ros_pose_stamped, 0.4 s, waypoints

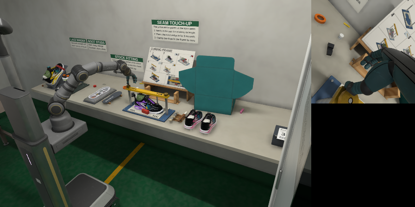R 613 -178 184, 0 0 -100, 100 1 0, 51, tips 23 9 103, 18 73 105, 3 73 105. Base. Camera -684 -1275 922, 72 49 -48, 53 -84 -7
pose: {position: {x: 0.6133, y: -0.1782, z: 0.1842}, orientation: {x: -0.705, y: -0.709, z: -0.001, w: 0.002}}
gripper: {position: 0.0513}
thumb: {thumb_x: 0.0227, thumb_y: 0.0094, thumb_z: 0.1031}
index: {index_x: 0.0179, index_y: 0.0732, index_z: 0.1053}
middle: {middle_x: 0.0034, middle_y: 0.0733, middle_z: 0.1054}
base: {forward: 0.0000, left: 0.0000, turn_left: 0.000}

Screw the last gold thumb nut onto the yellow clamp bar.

pose: {position: {x: 0.5732, y: -0.1810, z: 0.1814}, orientation: {x: -0.704, y: -0.711, z: 0.001, w: 0.001}}
gripper: {position: 0.0551}
thumb: {thumb_x: 0.0073, thumb_y: 0.0048, thumb_z: 0.1030}
index: {index_x: 0.0179, index_y: 0.0734, index_z: 0.1053}
middle: {middle_x: 0.0035, middle_y: 0.0733, middle_z: 0.1054}
base: {forward: 0.0003, left: -0.0002, turn_left: -0.001}
